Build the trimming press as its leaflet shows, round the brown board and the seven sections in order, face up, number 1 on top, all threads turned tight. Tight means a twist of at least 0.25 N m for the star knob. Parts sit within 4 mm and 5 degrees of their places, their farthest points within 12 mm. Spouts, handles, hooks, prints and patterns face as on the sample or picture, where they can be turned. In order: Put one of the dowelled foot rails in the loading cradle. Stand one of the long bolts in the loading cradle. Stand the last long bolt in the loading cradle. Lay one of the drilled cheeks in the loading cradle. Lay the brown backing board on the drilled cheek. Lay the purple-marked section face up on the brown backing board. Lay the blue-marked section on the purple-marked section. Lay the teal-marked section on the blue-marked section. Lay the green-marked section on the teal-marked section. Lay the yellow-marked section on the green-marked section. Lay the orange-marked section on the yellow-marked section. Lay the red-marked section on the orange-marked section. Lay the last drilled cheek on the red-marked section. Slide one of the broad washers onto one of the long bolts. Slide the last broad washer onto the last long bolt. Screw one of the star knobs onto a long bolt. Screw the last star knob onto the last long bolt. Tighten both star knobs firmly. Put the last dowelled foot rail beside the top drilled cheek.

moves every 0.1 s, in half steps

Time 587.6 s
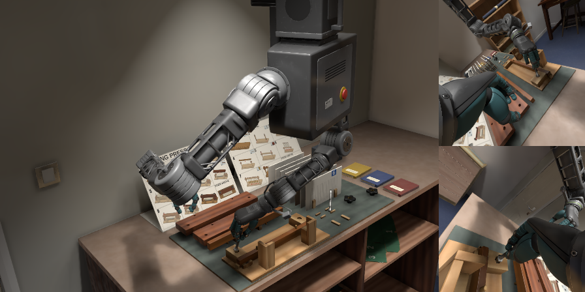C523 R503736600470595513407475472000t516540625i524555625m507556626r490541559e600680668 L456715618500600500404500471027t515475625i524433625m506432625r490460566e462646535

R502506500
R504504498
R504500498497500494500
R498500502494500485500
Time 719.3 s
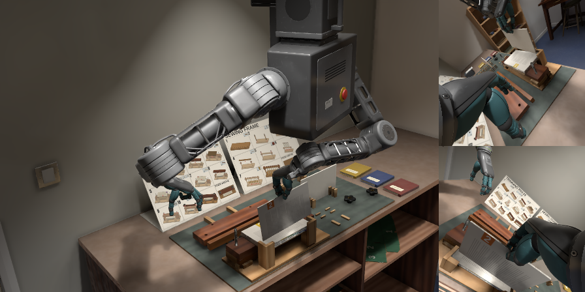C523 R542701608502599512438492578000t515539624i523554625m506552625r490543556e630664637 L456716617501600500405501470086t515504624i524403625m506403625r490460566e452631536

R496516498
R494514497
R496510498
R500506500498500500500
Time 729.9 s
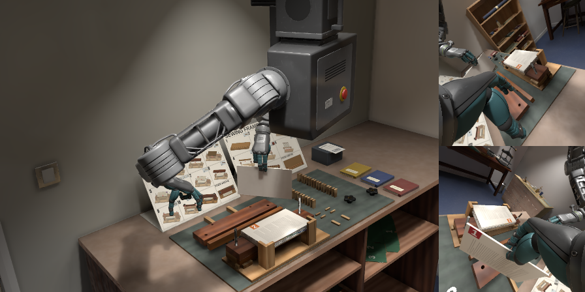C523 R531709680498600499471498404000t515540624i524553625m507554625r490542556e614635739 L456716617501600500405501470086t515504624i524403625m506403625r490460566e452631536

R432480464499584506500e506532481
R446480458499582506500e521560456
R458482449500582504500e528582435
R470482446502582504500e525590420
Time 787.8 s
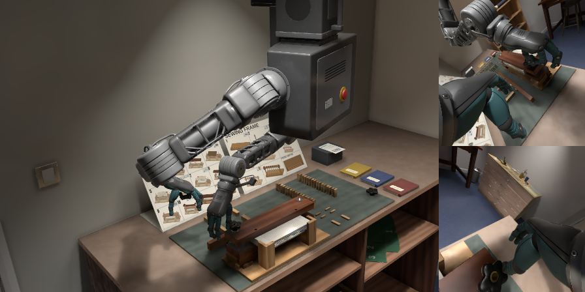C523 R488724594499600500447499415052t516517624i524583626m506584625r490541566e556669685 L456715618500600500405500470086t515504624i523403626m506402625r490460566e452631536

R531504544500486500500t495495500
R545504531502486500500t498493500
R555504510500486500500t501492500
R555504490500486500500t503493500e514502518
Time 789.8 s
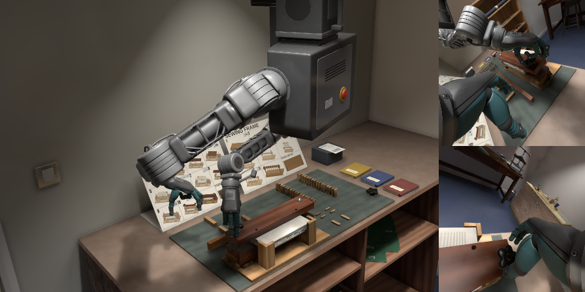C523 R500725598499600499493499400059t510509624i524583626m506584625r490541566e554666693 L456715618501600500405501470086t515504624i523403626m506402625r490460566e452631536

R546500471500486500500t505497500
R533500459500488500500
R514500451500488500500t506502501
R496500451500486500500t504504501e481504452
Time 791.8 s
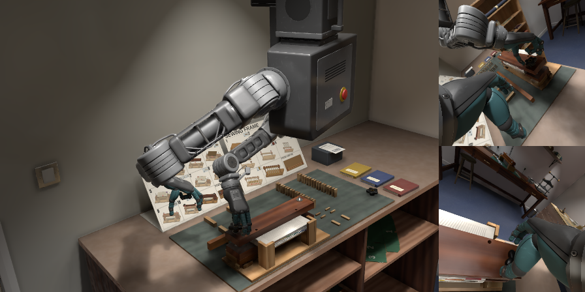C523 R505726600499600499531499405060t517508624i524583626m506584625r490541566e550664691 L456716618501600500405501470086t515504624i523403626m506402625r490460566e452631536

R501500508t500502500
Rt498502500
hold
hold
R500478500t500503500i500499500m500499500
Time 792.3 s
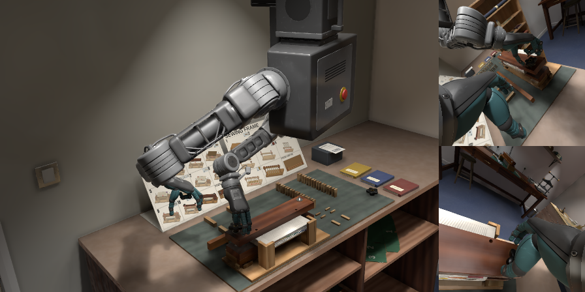C523 R505726601499600499531499405058t515510624i524583626m506584625r490541566e550664692 L456716618501600500405501470086t515504624i523403626m506402625r490460566e452631536

R502456500t500510500i500495500m500496500r500500499
R511452509500494500500t500504500i500498500m500498500r500499500
R528464521500488498500t500511499i499494499m500494499r500500499
R556476541500482498500t500498500i500499500m500498500r500500501
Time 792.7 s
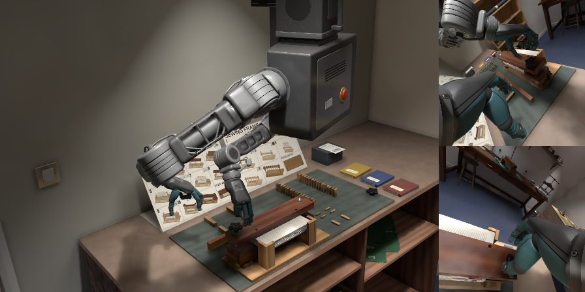C523 R507718602499600499533499406049t515516624i524580625m506581625r490540565e550663696 L456715618501600500405501470086t515504624i523403626m506402625r490460566e452631536

R582486560500478498500
R600496574502476498500
R608504579502478498500e561484581
R610508577500480500500
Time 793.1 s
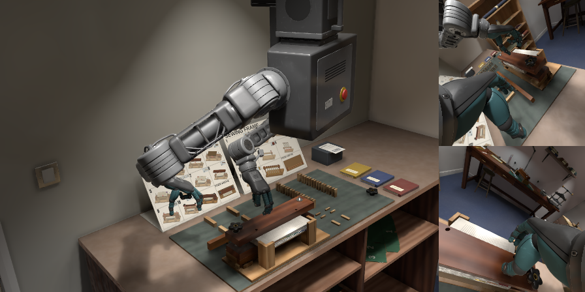C523 R526716616499600499549500413049t515515624i524579626m506579625r490540566e560661710 L456715618501600500405501470086t515504624i523403626m506402625r490460566e452631536

R610512579500482498500
R610514577500484498500
R608516579502484498500
R608516579502486498500
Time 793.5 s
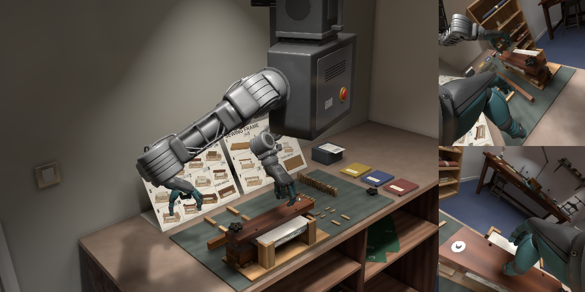C523 R549718632500600499559500419049t515515624i524579626m506579625r490540566e578656725 L456716618501600500405501470086t515504624i523403626m506402625r490460566e452631536

R608516579500486498500
R608518577500488498500
R608520577500490500500
R608522579
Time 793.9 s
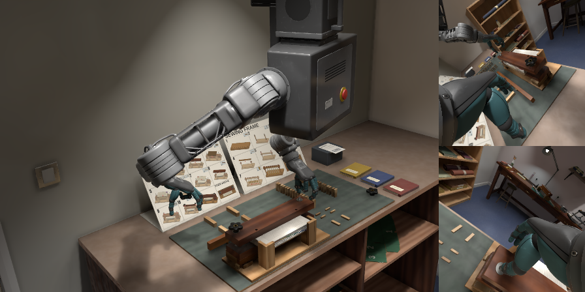C523 R568722646500600500565500424049t515515624i524579626m506579625r490540566e598646735 L456716618501600500405501470086t515504624i523403626m506402625r490460566e452631536

R608522579500496500500
R608522579
R608522577
R608524579
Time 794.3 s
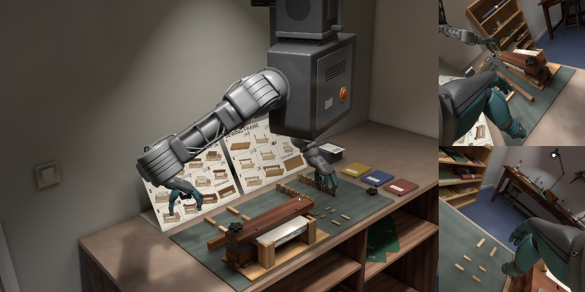C523 R593726664500600499567499426049t515515624i524579626m506579625r490540566e620630739 L456716618501600500405501470086t515504624i523403626m506402625r490460566e452631536

R606524579
R606524579
R608526579
R608526579
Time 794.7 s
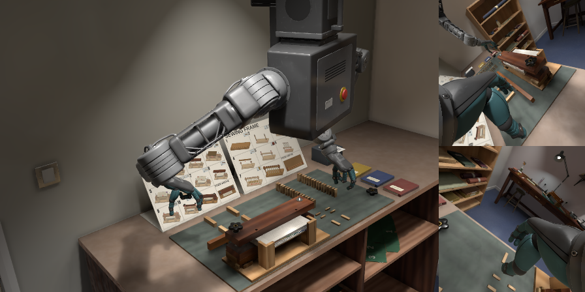C523 R615732680500600499567499426049t515515624i524579626m506579625r490540566e635615737 L456716618501600500405501470086t515504624i523403626m506402625r490460566e452631536

R608528577
R606528579
R606530577
R602530576
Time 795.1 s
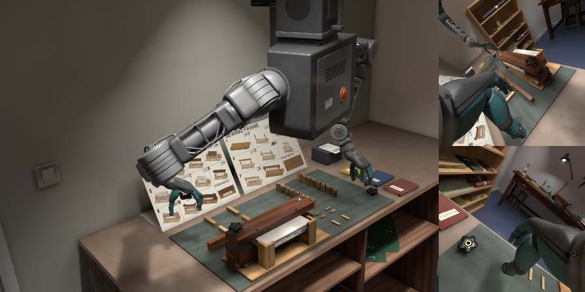C523 R637737696500600499567499425049t515515624i524579626m506579625r490540566e641607735 L456716618501600500405501470086t515504624i523403626m506402625r490460566e452631536

R597532571
R574530557
R550526538
R524516517
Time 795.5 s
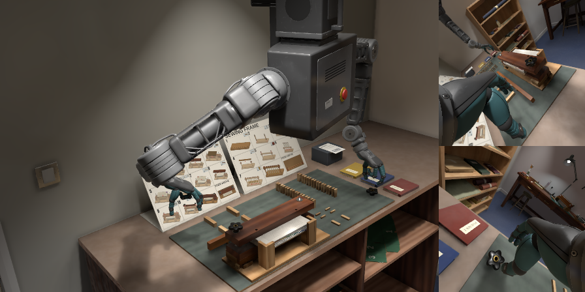C523 R652743708500600498567499425049t515515624i524579626m506579625r490540566e641607735 L456716618501600500405501470086t515504624i523403626m506402625r490460566e452631536

R511506505502500498500
hold
hold
hold
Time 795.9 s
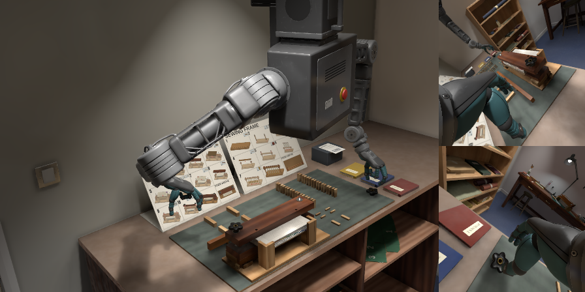C523 R654744709501600499567499425049t515515624i524579626m506579625r490540566e640608735 L456716618501600500405501470086t515504624i523403626m506402625r490460566e452631536

R496518504
R493536505500502502500
R494542503
R500536502500502500500
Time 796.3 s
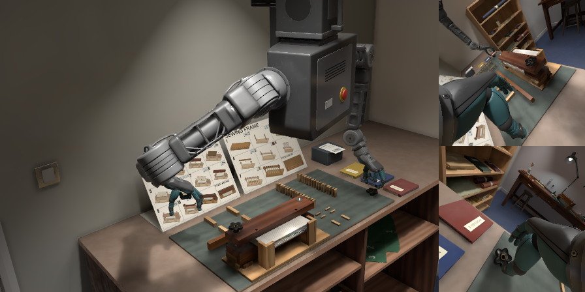C523 R653750709500600499566500425049t515515624i524579626m506579625r490540566e638613735 L456716618500600500405500470086t515504624i523403626m506402625r490460566e452631536

R502530500e479532506
R500530498
R498528500
R500524500
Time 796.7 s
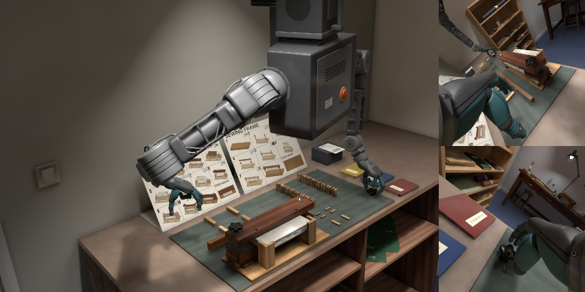C523 R653756709500600499566499425049t515515624i524579626m506579625r490540566e634619736 L456715618500600500405500470086t515504624i523403626m506402625r490460566e452631536

R500514500
hold
R502500500
hold
Rt500505500i500495500m500495500
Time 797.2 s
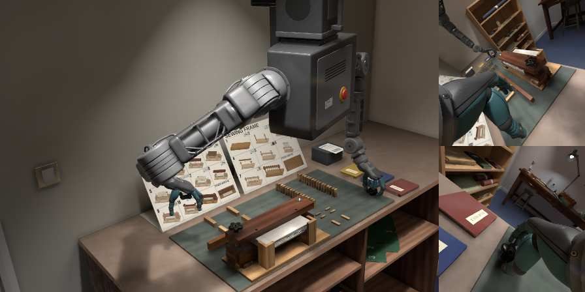C523 R653758709500600499566499425049t515515624i524579626m506579625r490540566e633621736 L456716618501600500405501470086t515504624i523403626m506402625r490460566e452631536

hold
Ri500495500m500495500
Rt500504500i500494500m500495500
Rt500499500i500494500m500495500
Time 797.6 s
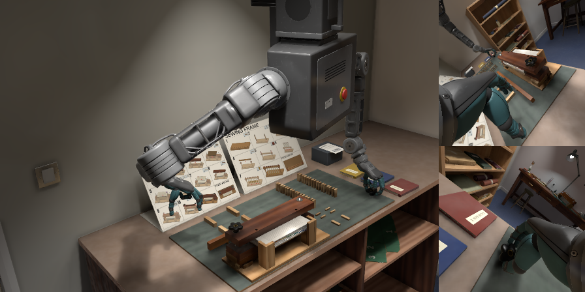C523 R653758709500600499566499425039t515519624i524574626m506573625r490540566e633621736 L456716618501600500405501470086t515504624i523403626m506402625r490460566e452631536

Ri500499500m501500500
Rt501509499i499497499m500498499r500500499
Rt501519497i499494498m500495498r500500497
R500498500t502523495i499490498m499491497 L504502500
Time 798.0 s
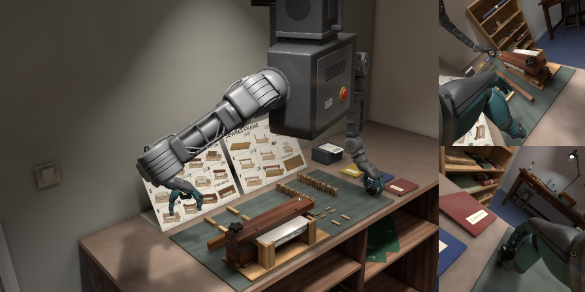C523 R653758709500600499566499425038t515519624i524572626m506572625r490540566e633621736 L456716618501600500405501470086t515504624i523403626m506402625r490460566e452631536

R498482498r500500497 L520508504
R493464495t501520495i498487497m500489497r500500497 L541520511
R472448481m500488497 L572540520500498500500
R444440463r500500497 L598558525500496500500
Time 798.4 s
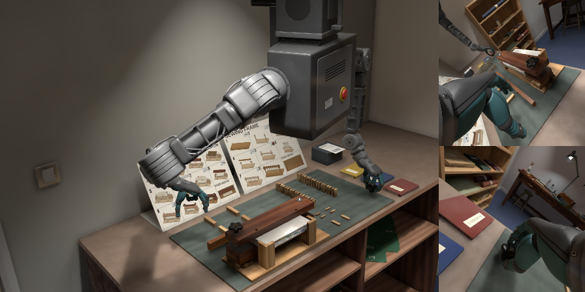C523 R651751708501600499566499425034t515522624i524571625m505571625r490540561e636615736 L464720620500600500405500470086t515504624i523403626m506402625r490460566e453634537

R418436446 L618564528500492500500e512540521
R403440437m501490497r500501497 L623562530500488500500
R393446429 L625552532500482500500
R392450427 L629544533500478500500
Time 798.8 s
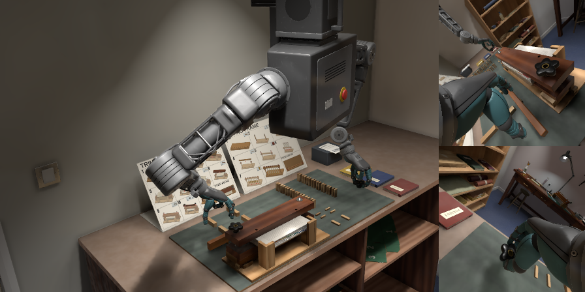C523 R632739696500600500566500425033t515522624i524571625m506570625r490541558e639610736 L488732626501600499408500462086t515504624i523403626m506402625r490460566e456643542

R392454427r500501498 L629534533502476500500
R390458427 L623524530502476500500
R388460425e452548517 L594518523500478498500
R388462425500496498500 L559514515500482498500
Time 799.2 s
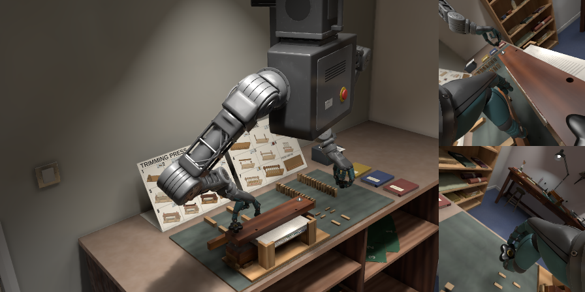C523 R610730681501600500566500425033t515522624i525570625m506570625r490542556e633616738 L513737632501600500415501447086t515504624i523403626m506402625r490460566e462652545

R386464427500492496500 L525508507
R388466423500488496500 L510504501500496500500
R388468423501484494500
R388472425503480494500
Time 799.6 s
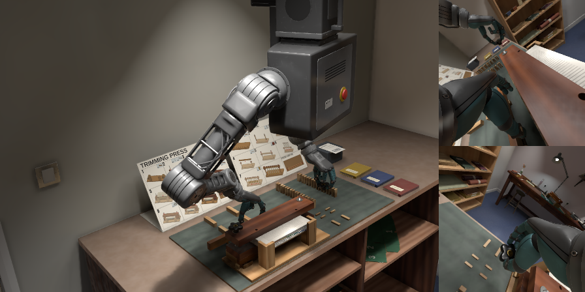C523 R590724667503600501571499429033t515522624i525570625m506570625r490542556e613633740 L516739633501600500418501443086t515504624i523403626m506402625r490460566e464654546

R386476427505476493500e342586476
R393480429505474493500
R416492444505476493500
R446502462503482494500
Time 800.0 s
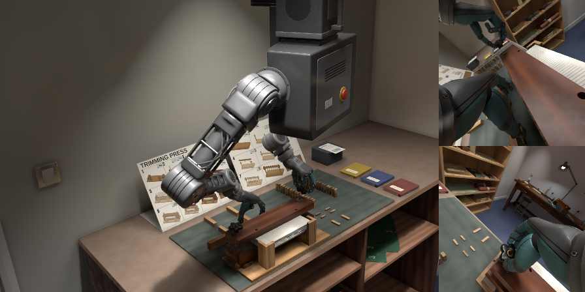C523 R566719652508600506582497444033t515522624i525570625m506570625r490542556e583648733 L516739632501600500418501443086t515504624i523403626m506402625r490460566e464654546

R476504481502490496500
R491502493
hold
hold
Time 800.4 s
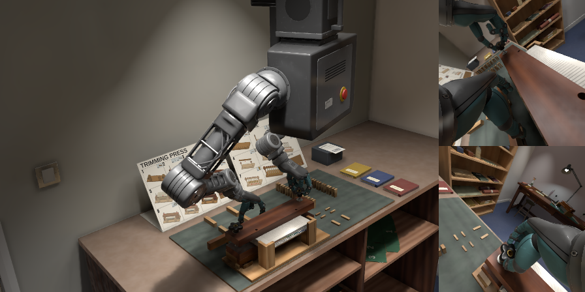C523 R563720649509599507585496447033t515522624i525570625m506570625r490542556e578650730 L516739633501600500418501443086t515504624i523403626m506402625r490460566e464654546

hold
R494508499505500489500
R488516499511500477500
R487516494510500481500
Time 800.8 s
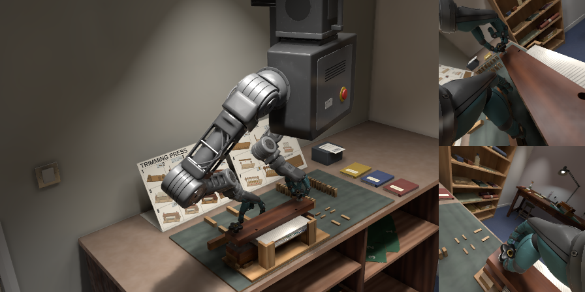C523 R562722649519597512584490447033t515522624i525570625m506570625r490542556e574652727 L516739632501600500418501443086t515504624i523403626m506402625r490460566e464654546

R496510498t503520495r500501500
R504506502
R506506505
R505506507
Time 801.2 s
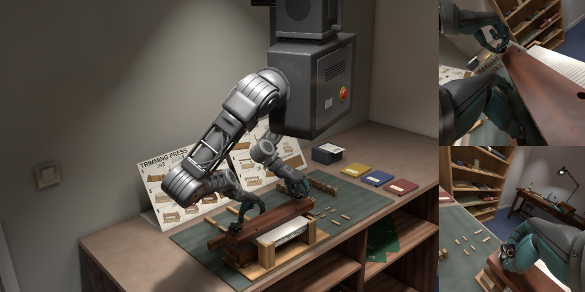C523 R562722649520597513584490447033t516522624i525570625m506570625r490543556e572653726 L516739633501600500418501443086t515504624i523403626m506402625r490460566e464654546

R507506507
R507506507495500506500
R507504505490500513500
R507504507486500519500
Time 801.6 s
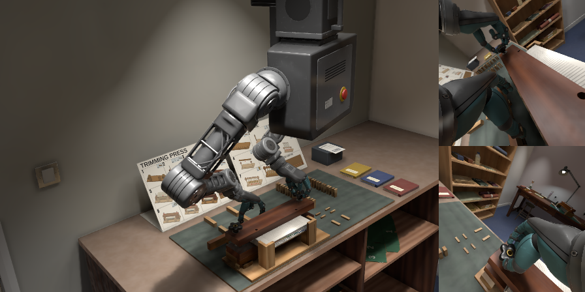C523 R563723650516598510584492447033t516523624i525571625m506570625r490543556e575652728 L516739633501600500418501443086t515504624i523403626m506402625r490460566e464654546

R507504505484500520500
R506504505484500520500t500520495
R506504503486500517500
R504504502491500511500
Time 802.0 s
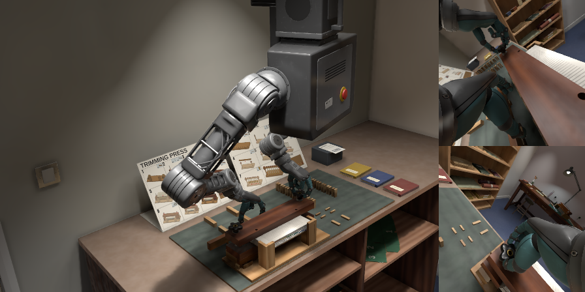C523 R563723650502600499585497448033t516523624i525571625m506570625r490543556e583649732 L516739633501600500418501443086t515504624i523403626m506402625r490460566e464654546

hold
hold
hold
R498504500500524500500
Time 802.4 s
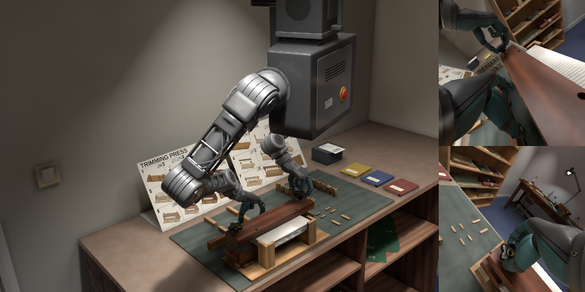C523 R563723650501600498585498447033t516523624i525570625m506570625r490543556e585648733 L516739633501600500418501443086t515504624i523403626m506402625r490460566e464654546

R498504500500550500500
R500504502500582500500
R498504500500606500500
R498504502500618500500
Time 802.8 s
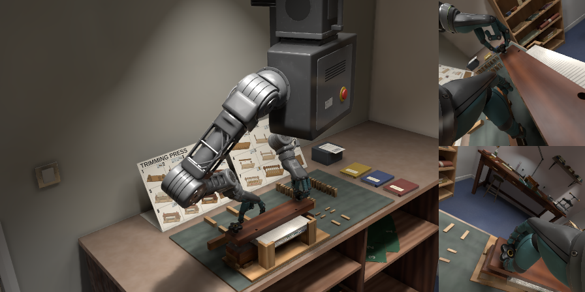C523 R563723650500600498549498413032t515523624i525570625m506570625r490543556e600645736 L516739633501600500418501443086t515504624i523403626m506402625r490460566e464654546

R496504502500620502500
R496504502502612502500
R498504502500602502500 L500500500
R498504502500590502500
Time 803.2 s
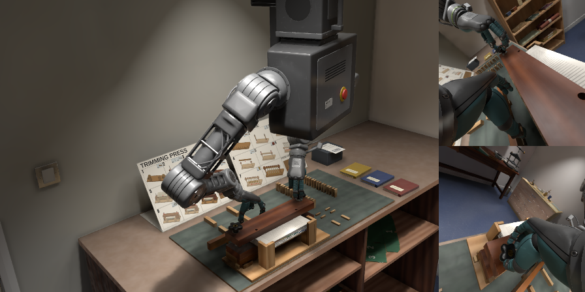C523 R562723650499600499474499404032t515523624i525570625m506570625r490543556e622638734 L516739633501600500418501443086t515504624i523403626m506402625r490460566e464654546

R500504502500576502500
R500504502500552502500
R500504502500526500500
hold
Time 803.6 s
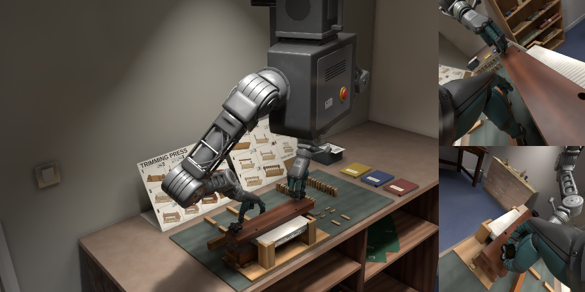C523 R562723650499600499439498421032t514523624i525570625m506570625r490543556e632636730 L516739633501600500418501443086t515504624i523403626m506402625r490460566e464654546

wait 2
Rt501510498i498494499m501495498
Rt500499500i500499500m500499500
Rt500498500i500502500m500502500
Rt500496500i500504500m500504500
Rt500491500i499511500m500512500r500499502
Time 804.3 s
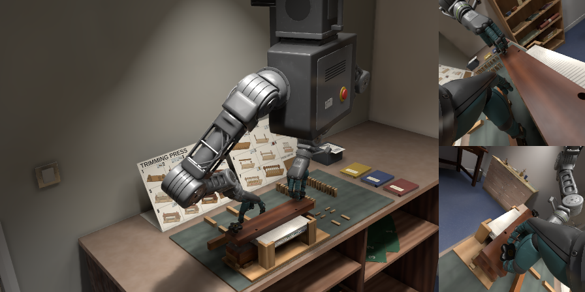C523 R562724650499600499439499421037t514520624i525572625m505572625r490543556e632636730 L516739633501600500418501443086t515504624i523403626m506402625r490460566e464654546

Rt501488500i499513500m501514500r500498506
Rt501492500i499509500m501509500r500497507
Rt500497500i499502500m501502500r500498506
Rm500499500r500499504
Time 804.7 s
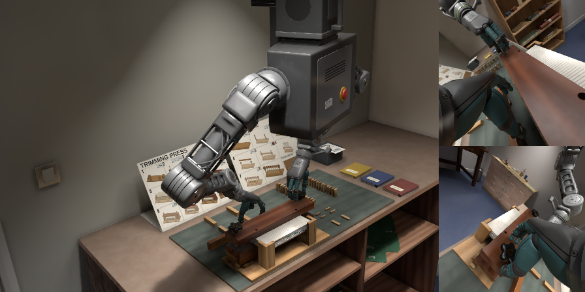C523 R562724650498600499439499421060t515509624i524585625m506585625r490540563e632636730 L516739633501600500418501443086t515504624i523403626m506402625r490460566e464654546

Rt500501500
Rr500500502
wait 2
R495500493 L505506493t500486500i500511500m500513500
R492502485 L510512487502500502500
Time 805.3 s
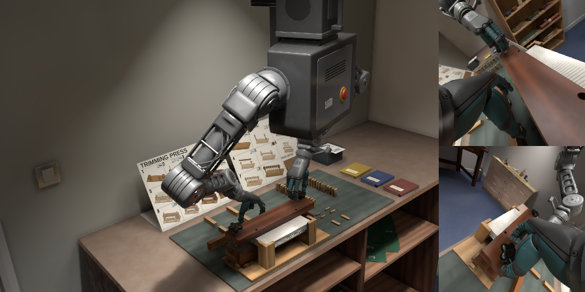C523 R562724650498600499439499421059t515510624i524584625m506584625r490540566e632637730 L516739632501600500418501443080t515501624i523406626m506405625r490460566e464654545

R500502480500498500500 L508512487t500488500i500511500m500512500
R512502479500494500500 Li500504500
R518500470500490500500 L500500500t500499500i500499500m500500501
R513500455500486500500 L502500498t500494500i500501500m500502500r500500499
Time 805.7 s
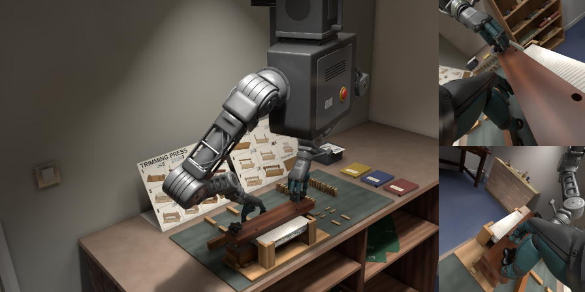C523 R563724646498600500442499418060t513509624i524584625m506584625r490540566e631640728 L517740631500600500418500443058t515489624i523415626m506417625r490460566e465655544

R500500448500484500500t503502501 Lt500499500i500503500m500501500r500500499
R483500454500484500500 L500500498t500493500i500504500m500505499
R466500466500486500500t502505501 Lt500502500i500502500m501500500r500500501
R456500481500486500500t500506500e447534502 Lm500499500
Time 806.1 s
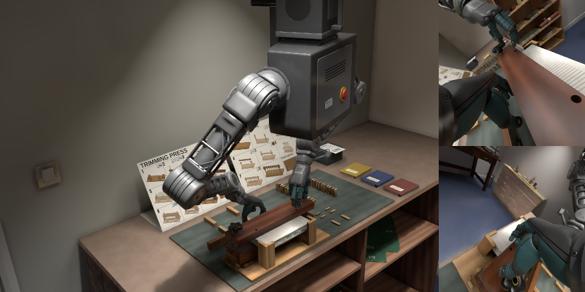C523 R561724637499600499451499413061t517507625i524584625m506584625r490540566e626648725 L517740630500600500418500443051t515485624i523418626m506419625r490460566e465654544

R453500505500486502500t499506500e446518514
R457500523500484502500t497504500e453502523 L500500500
R471502539500484500500
R487502547500484500500t495499499
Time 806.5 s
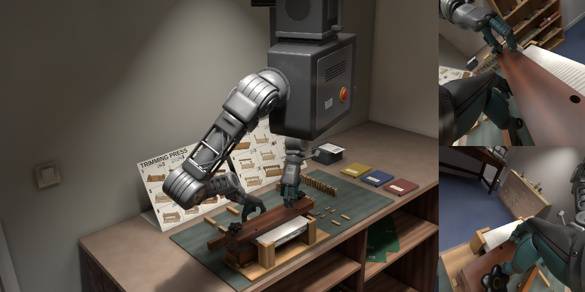C523 R554724638498600499459498409054t519514625i524584625m506584625r490540566e617649728 L518740630500600500418500443055t515488624i523418626m506418625r490460566e465655544

R506502551500486500500t495497499
R523502547500486500500t496495499
R541502533502484500500t498493500
R552502518502484498500t501493500 L502500500
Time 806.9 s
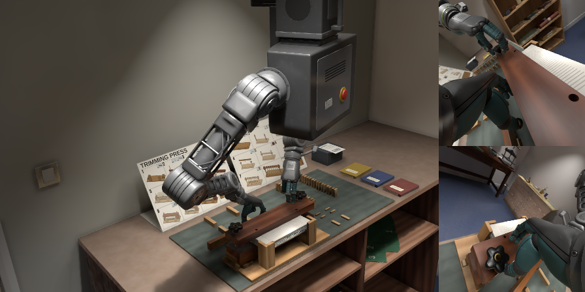C523 R556724647498600499469498405054t512515624i524584625m506584625r490540566e618642733 L517740630500600500418500443055t515488624i523418626m506418625r490460566e465655544

R555502496500484498500t503494500 L502500498
R549502479500486500500t504496500
R539500462500486500500t505498501
R522500452500486500500t506500501
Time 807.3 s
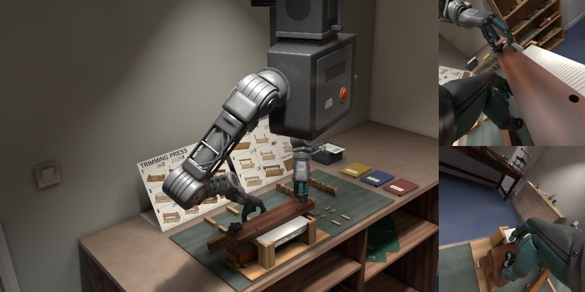C523 R567725644498600499481499402063t512505624i524584625m506584625r490540566e621641733 L518740630500600500418501443055t515488624i523418626m506418625r490460566e465655544

R499500452498486500500t506503501 L500500498
R483500454498486500500t504506501
R467500468500484500500t501507500
R458500483500484500500t498508500
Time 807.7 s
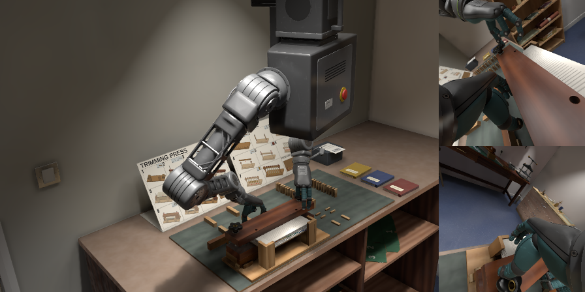C523 R565725635499600498492498400062t519507625i524584625m506584625r490540566e614649730 L518740630500600500418500443055t515488624i523418626m506418625r490460566e465655544

R453500505500484500500t497506500
R457500523500486500500t496504500
R467502541500486500500t495501500 L500500498i501499499
R484502551502484500500t495498500
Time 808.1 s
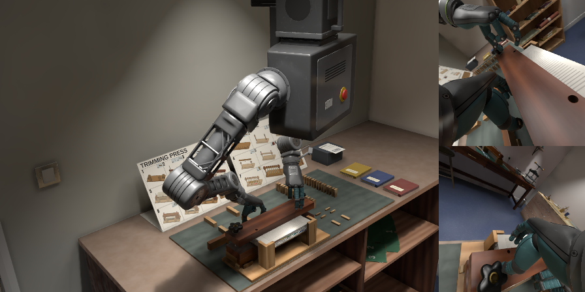C523 R558724637499600498501498400053t518515625i524584625m506584625r490540566e606650731 L518740630500600500418500443055t515488624i523418626m506418625r490460566e465655544

R504502553502484500500t496496500
R523502549500486500500t497494500 Li501500500
R540502535500486500500t500493500
R550502518500484500500t502494500
